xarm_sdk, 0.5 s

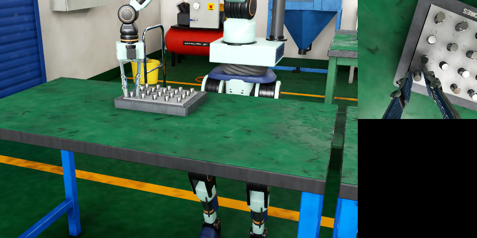R 418 -301 56, 1 0 -100, -57 82 -1, 28. Base. Camera 1763 445 480, -87 -36 -33, -38 92 0
arm.set_servo_cartesian([418.0, -301.1, 55.8, -179.6, 0.6, -145.0])
arm.set_gripper_position(172)
base.move(0.0, 0.0, 0.0)

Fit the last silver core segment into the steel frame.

arm.set_servo_cartesian([413.0, -297.8, 137.5, -179.6, 0.8, -145.1])
arm.set_gripper_position(425)
base.move(0.0, 0.1, 0.0)
